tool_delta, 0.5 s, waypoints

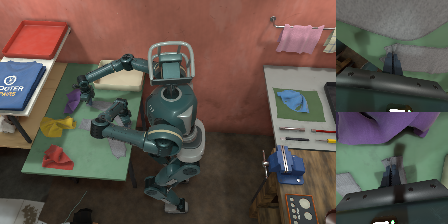R -531 1460 1213, 0 100 0, 14 0 99, 3. L -281 1460 1034, 0 100 0, -46 0 89, 3. Base. Camera 2274, -1 79 61, 100 1 0

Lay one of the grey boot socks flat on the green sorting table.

R500494475500500500497 L505493474500500500497 B500500500
